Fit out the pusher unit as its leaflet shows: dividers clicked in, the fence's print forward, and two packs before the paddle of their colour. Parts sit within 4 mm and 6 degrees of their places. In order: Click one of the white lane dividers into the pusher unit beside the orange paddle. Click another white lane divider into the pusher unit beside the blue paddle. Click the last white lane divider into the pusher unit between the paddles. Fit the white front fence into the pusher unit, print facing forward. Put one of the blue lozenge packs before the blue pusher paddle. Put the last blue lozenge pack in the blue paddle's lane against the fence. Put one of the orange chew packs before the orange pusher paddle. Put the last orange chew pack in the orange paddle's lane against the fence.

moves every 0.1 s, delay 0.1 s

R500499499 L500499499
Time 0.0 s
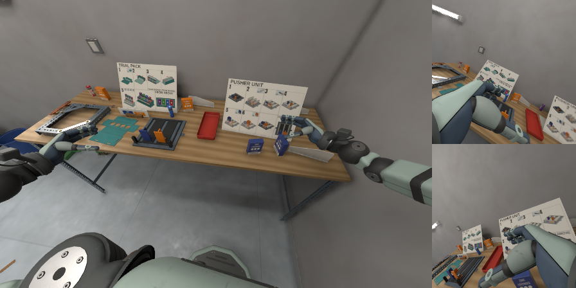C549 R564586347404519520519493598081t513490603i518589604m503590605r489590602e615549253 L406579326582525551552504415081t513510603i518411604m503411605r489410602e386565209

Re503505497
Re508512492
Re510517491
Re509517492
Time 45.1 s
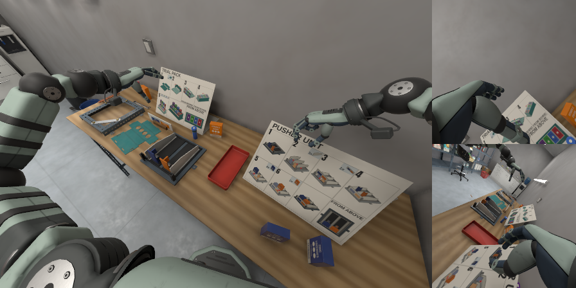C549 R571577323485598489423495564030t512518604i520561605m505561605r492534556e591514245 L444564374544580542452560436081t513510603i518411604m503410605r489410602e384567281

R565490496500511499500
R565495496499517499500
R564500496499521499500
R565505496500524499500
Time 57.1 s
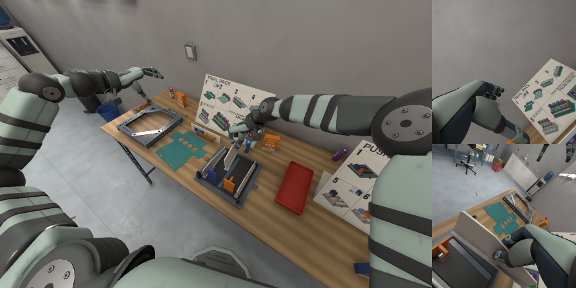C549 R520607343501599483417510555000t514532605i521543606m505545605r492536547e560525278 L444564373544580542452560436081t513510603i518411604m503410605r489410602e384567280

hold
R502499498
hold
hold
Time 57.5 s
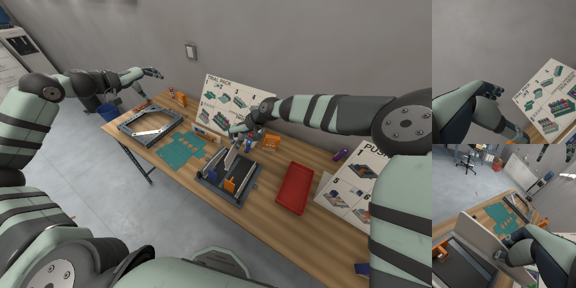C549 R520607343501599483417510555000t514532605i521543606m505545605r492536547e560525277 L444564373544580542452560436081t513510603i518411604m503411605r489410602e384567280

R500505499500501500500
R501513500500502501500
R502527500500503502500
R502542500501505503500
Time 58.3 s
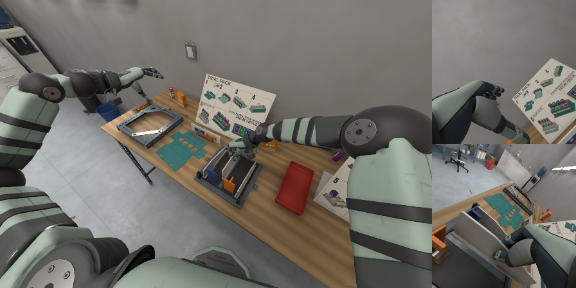C549 R520631343495598483422506562000t514532605i521543606m505545605r492536547e562536285 L444564373544580542452560436081t513510603i518411604m503411605r489410602e384567280

R500513498
R501505498
R501501498
hold
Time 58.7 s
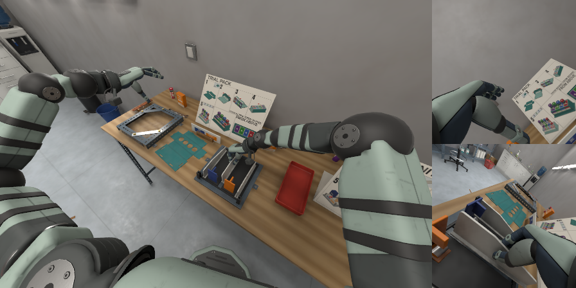C549 R520637343495599484422506562000t514532605i521543606m505545605r492536547e562541287 L444564373544580542452560436081t513510603i518411604m503410605r489410602e384567280

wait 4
R501499499
hold
hold
R501500498t503515494m499496498
R498504497499501498500
R494508496499501496500
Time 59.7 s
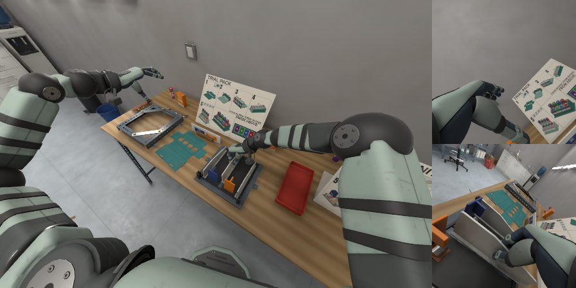C549 R520637343495599484422506562000t514532605i521543606m505545605r492536547e562541287 L444564373544580542452560436081t513510603i518411604m503411605r489410602e384567280

R493508495498501495500
R495507495498501496500
R498506497
R499506498
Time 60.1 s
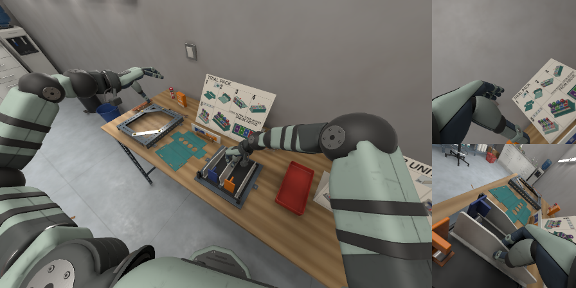C549 R518641342500598481424513563000t513532605i521543606m505545605r492536547e557542288 L444564373544580542452560436081t513510603i518411604m503411605r489410602e385567280

R498504499500500500500
R496502499
R498501496503500504500
R502501493505500509500
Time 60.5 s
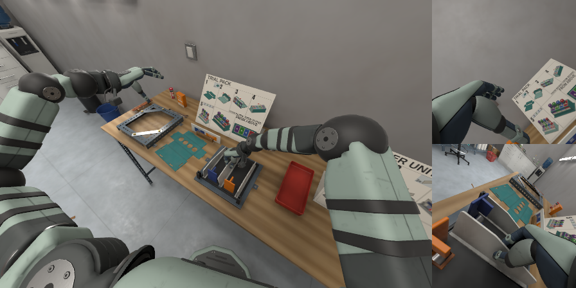C549 R516643341500598481424512563000t513533605i521543606m505545605r492536547e557544289 L444564373544580542452560436081t513510603i518411604m503411605r489410602e384567280

R506503493504500510500
R507503496502499509500
R504502498500499506500
R502501498500500502500
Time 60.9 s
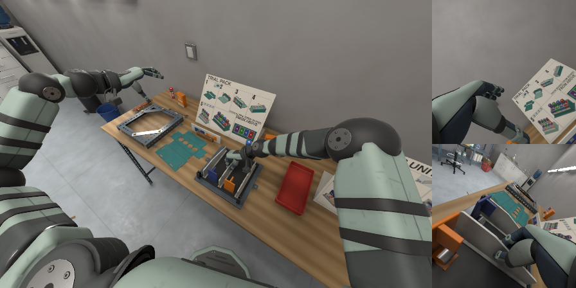C549 R517644340487598486423499563000t514533605i521543606m505545605r492536547e564546289 L444564373544580542452560436081t513510603i518411604m503410605r489410602e384567280

hold
hold
R501501499t502517494i496489496m500495498
R501503499t503521490i495487494m500492496
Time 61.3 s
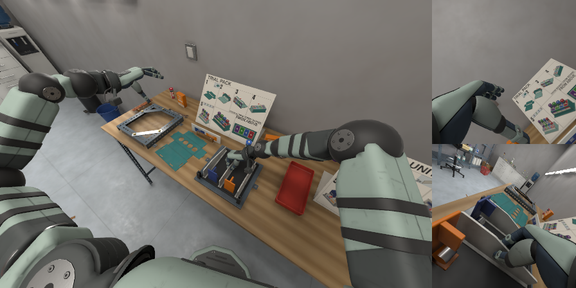C549 R518644340486598486423498563000t514533605i521543606m505545605r492536547e565546289 L444564373544580542452560436081t513510603i518411604m503410605r489410602e385567280

R501505498t503522490i495486494
R501507498
R501508499
R502510499i498485493 L501500500
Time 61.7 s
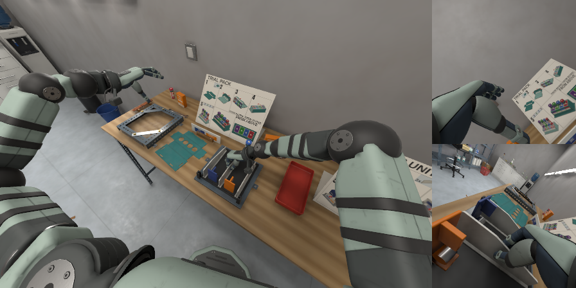C549 R517644340486598487423497563000t513533604i518544606m505545605r492536547e565547290 L444564374544580542452560436081t513510603i518411604m503411605r489410602e384567281

R502511498
R502512498t502521490i498487494m499491495
R502513497
R501500500500500500500
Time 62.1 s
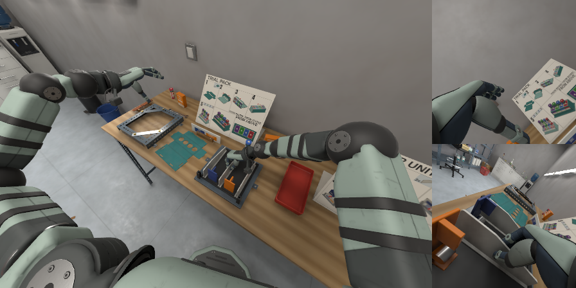C549 R517645341485598487423497563000t514533604i522542606m505544604r492536547e564548291 L444564374544580542452560436081t513510603i518411604m503410605r489410602e384567281

hold
hold
Ri495489495
hold
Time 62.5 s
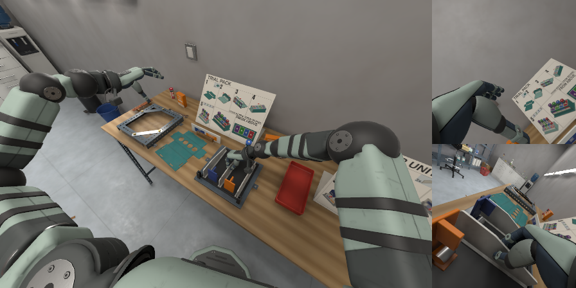C549 R517645341485598487423497563000t513532604i522542605m504544604r492536547e565547290 L444564374544580542452560436081t513510603i518411604m503410605r489410602e385567281

hold
R500500500t502519492i497490496m501493496
Rt501508498i499496499m500497499
Rt500499500i499500500m499500500
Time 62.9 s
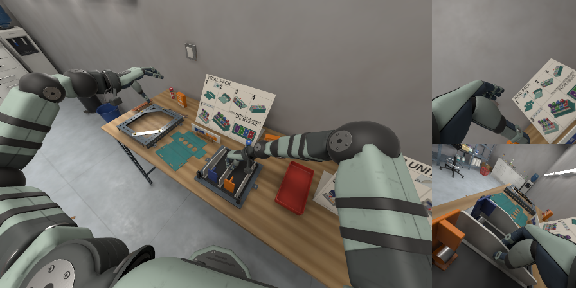C549 R517645341485598487423497563000t513532604i522542606m505544604r492536547e565547290 L444564374544580542452560436081t513510603i518411604m503411605r489410602e384567281

R500499500i499501500m499501500
Ri500501500
R501500499t500500499i501503500m500501499
Rt500499499i501505500m500503500
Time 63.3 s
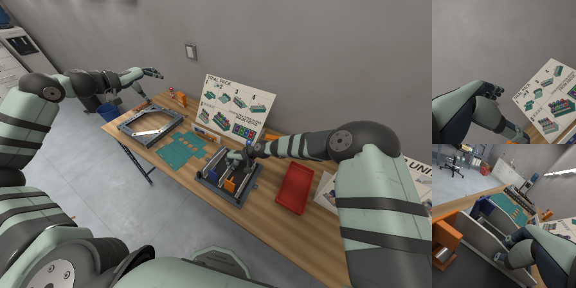C549 R517644341485598487423497563002t513529605i520542605m504545604r492536547e565547290 L444564373544580542452560436081t513510603i518411604m503411605r489410602e385567280

Rt500496499i502511499m500507500r500499502
Rt499494500i500515498m500508501r500499504
Rt499495500i500513499m501506501r500498505
Rt499499500i499505500r500499505
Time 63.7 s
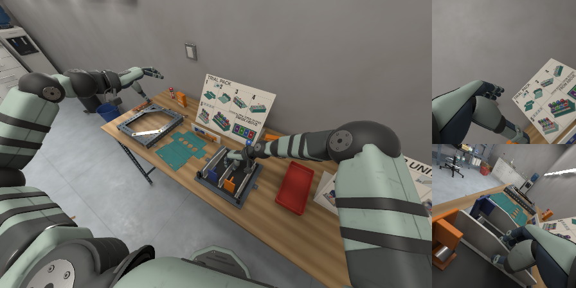C549 R517645341486598487423497563015t513524604i521552604m504552604r492535550e564547289 L444564373544580542452560436081t513510603i518411604m503411605r489410602e384567280

Rr500499504
Rr500500503 Lr500501500
Li501500500m501500500r500517501
Li502500500r501544490
